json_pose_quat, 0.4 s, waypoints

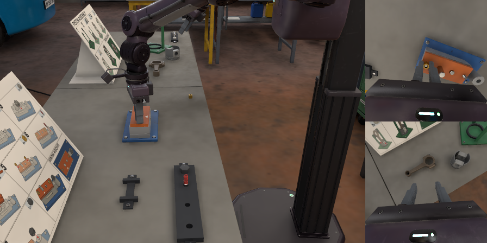R 462 -370 198, 51 -19 -84, -34 -94 0, 45. L 563 266 74, 0 1 -100, 35 -94 -1, 12. Base. Camera 369 1248 576, 5 -89 -46, -100 -6 0
{"right": {"position": [0.462, -0.370, 0.198], "rotation": [0.050, 0.944, -0.166, 0.280], "gripper": 0.045}, "left": {"position": [0.563, 0.266, 0.074], "rotation": [0.003, -0.984, -0.180, 0.000], "gripper": 0.012}, "base": [0.000, 0.000, 0.000]}

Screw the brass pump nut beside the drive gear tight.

{"right": {"position": [0.463, -0.370, 0.200], "rotation": [0.051, 0.944, -0.166, 0.280]}, "left": {"position": [0.563, 0.266, 0.073], "rotation": [-0.001, -0.969, 0.247, 0.002], "gripper": 0.000}}
